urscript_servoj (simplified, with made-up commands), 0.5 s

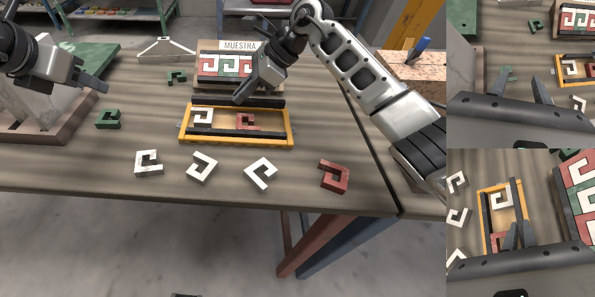R joints 64 13 -47 66 -103 87 -49, 552 -1 63, 0 57 -82, 100 0 0, 13. L joints 108 79 -103 122 -104 59 33, 471 297 134, 60 -16 -79, -26 -97 0, 48. Torso joints 359. Base. Camera 117 6 378, 64 5 -76, 7 -100 0
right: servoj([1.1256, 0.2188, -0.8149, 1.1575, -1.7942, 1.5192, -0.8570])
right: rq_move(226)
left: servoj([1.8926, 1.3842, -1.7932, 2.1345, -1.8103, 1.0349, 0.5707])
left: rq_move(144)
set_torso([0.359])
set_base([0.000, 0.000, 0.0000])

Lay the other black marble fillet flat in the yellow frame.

right: servoj([1.1105, 0.2225, -0.8307, 1.1645, -1.8071, 1.5073, -0.8562])
right: rq_move(255)
